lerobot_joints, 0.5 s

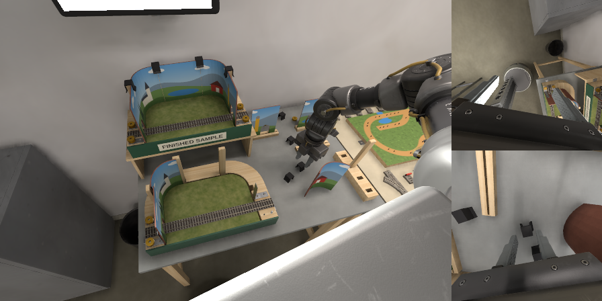R joints 79 57 -123 82 -47 0 16, 461 -510 58, 0 1 -100, -98 -18 0, 38. L joints 164 58 -134 135 -84 40 -151, 331 400 498, 0 -1 -100, 82 -57 0, 110. Torso joints 925. Base. Head -23 52. Camera 120 -30 764, 57 -24 -79, -39 -92 0
{"right_j1.pos": 79.2, "right_j2.pos": 56.7, "right_j3.pos": -122.9, "right_j4.pos": 81.8, "right_j5.pos": -47.5, "right_j6.pos": -0.2, "right_j7.pos": 16.2, "right_grip.pos": 35, "left_j1.pos": 164.2, "left_j2.pos": 58.4, "left_j3.pos": -134.2, "left_j4.pos": 134.9, "left_j5.pos": -84.1, "left_j6.pos": 39.7, "left_j7.pos": -150.8, "left_grip.pos": 100, "t1.pos": 924.7, "forward.pos": 0.0, "left.pos": 0.0, "turn_left.pos": 0.0, "pan.pos": -23.1, "tilt.pos": 52.0}

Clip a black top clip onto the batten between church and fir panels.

{"right_j1.pos": 78.5, "right_j2.pos": 56.4, "right_j3.pos": -122.9, "right_j4.pos": 81.0, "right_j5.pos": -46.8, "right_j6.pos": -0.2, "right_j7.pos": 15.8, "right_grip.pos": 35, "left_j1.pos": 164.2, "left_j2.pos": 58.4, "left_j3.pos": -134.2, "left_j4.pos": 134.9, "left_j5.pos": -84.1, "left_j6.pos": 39.7, "left_j7.pos": -150.8, "left_grip.pos": 100, "t1.pos": 924.7, "forward.pos": 0.0, "left.pos": 0.0, "turn_left.pos": 0.0, "pan.pos": -23.0, "tilt.pos": 52.0}
